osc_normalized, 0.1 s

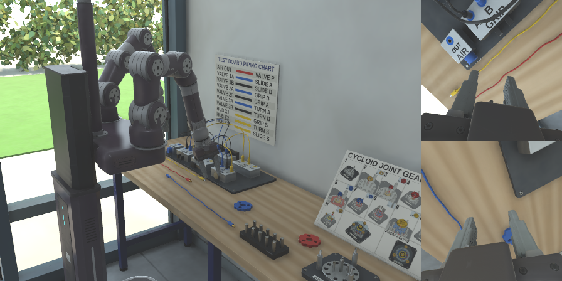R 379 -125 846, 22 -16 -96, 94 -22 25, 50. L 422 343 895, 23 6 -97, -80 -56 -22, 41. Base. Camera -572 -1418 1517, 56 77 -31, 81 -59 1

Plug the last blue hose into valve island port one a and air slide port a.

[-0.051, -0.138, -0.012, -0.104, 0.036, -0.001, -0.06, -0.053, -0.111, -0.015, 0.122, 0.083, -0.092, -0.01, 0.000, 0.000, 0.000]
